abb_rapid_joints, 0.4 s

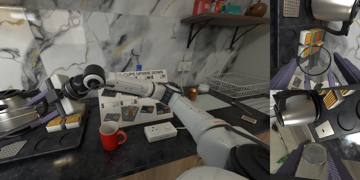R joints 85 44 -67 108 -106 52 139, 577 -31 190, 59 64 -50, -64 0 -76, 58. L joints 92 46 -76 110 -104 47 142, 573 29 192, 59 -64 -49, 64 0 77, 96. Torso joints 244. Base. Head -46 24. Camera 134 -67 408, 63 -66 -41, -72 -69 0
T_ROB_R: MoveAbsJ [85.0,43.6,-66.8,108.5,-106.1,52.3,138.8], vmax, fine, tool0;
T_ROB_R: g_MoveTo 57.9;
T_ROB_L: MoveAbsJ [92.5,45.7,-76.0,109.6,-104.1,46.7,142.1], vmax, fine, tool0;
T_ROB_L: g_MoveTo 96.4;
Set_torso [244.2];
Set_base [0.0,0.0,0.0];
Set_head [-46.4,24.1];

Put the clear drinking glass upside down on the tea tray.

T_ROB_R: MoveAbsJ [85.0,43.7,-66.8,108.6,-106.0,52.2,138.8], vmax, fine, tool0;
T_ROB_R: g_MoveTo 48.3;
T_ROB_L: MoveAbsJ [93.8,53.0,-75.0,112.8,-97.2,46.9,136.5], vmax, fine, tool0;
